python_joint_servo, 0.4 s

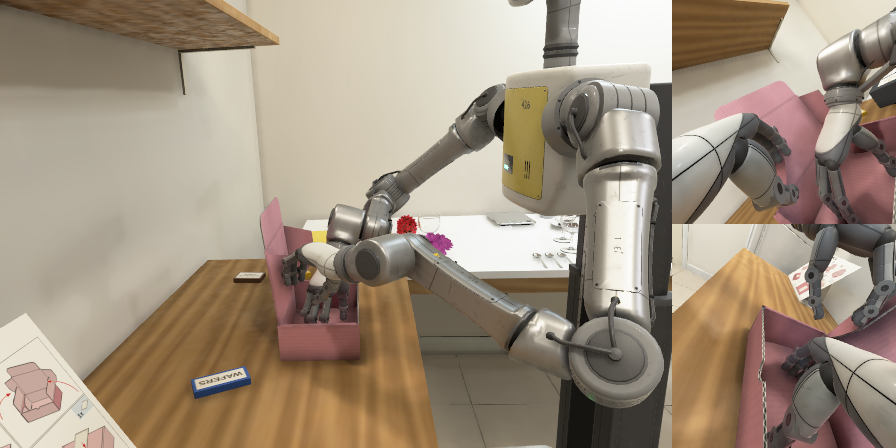R joints 45 30 -70 109 36 -56 28, 537 54 18, -1 3 -100, 52 85 2, 88, tips 10 -3 133, 25 102 135, 6 101 135, -11 102 131. L joints 11 39 -28 125 38 -38 5, 584 128 137, 40 -41 -82, -58 58 -58, 41, tips 14 -22 134, 26 -79 135, 6 -78 135, -11 -80 131. Torso joints 794. Base. Camera 525 1009 489, 0 -97 -25, -100 2 -5
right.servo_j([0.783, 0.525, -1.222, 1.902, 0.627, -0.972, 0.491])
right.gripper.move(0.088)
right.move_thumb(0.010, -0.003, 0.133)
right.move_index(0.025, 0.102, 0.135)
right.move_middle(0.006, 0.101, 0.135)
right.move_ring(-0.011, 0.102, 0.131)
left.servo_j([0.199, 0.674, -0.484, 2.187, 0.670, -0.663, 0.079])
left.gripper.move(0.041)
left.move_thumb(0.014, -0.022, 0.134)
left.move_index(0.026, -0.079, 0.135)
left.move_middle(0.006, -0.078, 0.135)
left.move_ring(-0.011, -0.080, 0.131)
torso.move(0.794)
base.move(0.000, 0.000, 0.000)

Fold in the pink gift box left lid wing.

right.servo_j([0.769, 0.523, -1.223, 1.891, 0.618, -0.953, 0.488])
right.gripper.move(0.073)
right.move_thumb(0.011, 0.006, 0.134)
right.move_index(0.025, 0.103, 0.135)
right.move_middle(0.006, 0.105, 0.136)
right.move_ring(-0.011, 0.103, 0.131)
left.servo_j([0.251, 0.601, -0.507, 2.108, 0.650, -0.648, 0.041])
left.move_index(0.025, -0.079, 0.135)
left.move_middle(0.007, -0.080, 0.135)
left.move_ring(-0.011, -0.081, 0.131)
